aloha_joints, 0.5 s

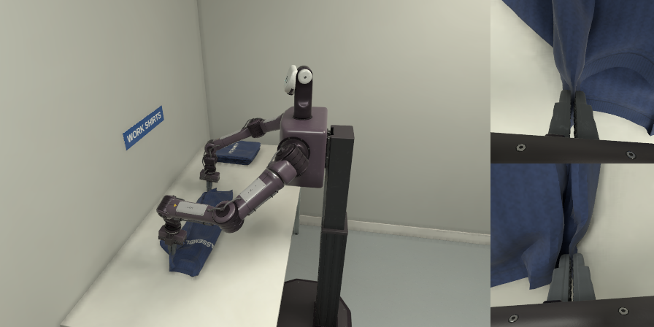R joints 64 31 -87 41 -58 -8 8, 615 -320 818, 14 0 -99, 99 -1 14, 2. L joints 52 39 -58 65 -71 -31 10, 586 282 872, 17 0 -98, -98 1 -17, 4. Torso joints 831. Base. Camera -23 1327 1909, 21 -86 -47, -97 -22 -4
[0.908, 0.673, -1.013, 1.134, -1.233, -0.535, 0.178, 0.03, 1.123, 0.533, -1.520, 0.711, -1.018, -0.131, 0.133, 0.02, 0.831, 0.000, 0.000, 0.000]

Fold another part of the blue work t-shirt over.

[0.906, 0.724, -0.992, 1.239, -1.279, -0.542, 0.222, 0.00, 1.137, 0.644, -1.493, 0.910, -1.039, -0.190, 0.184, 0.00, 0.831, 0.000, 0.000, 0.000]
